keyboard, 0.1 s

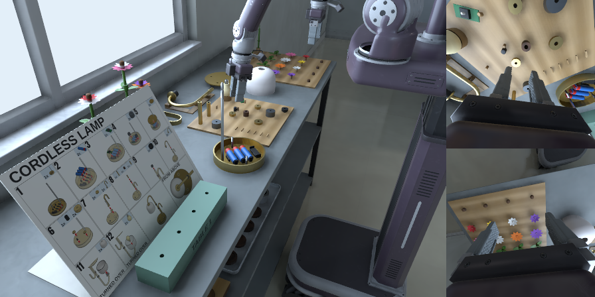R 388 434 1521, 0 100 0, -42 0 -91, 94. L 47 529 1148, -11 99 -7, 37 -2 -93, 36. Base. Camera 1421, 0 55 84, 100 0 0

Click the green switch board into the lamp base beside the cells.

B 11 -10 0.0
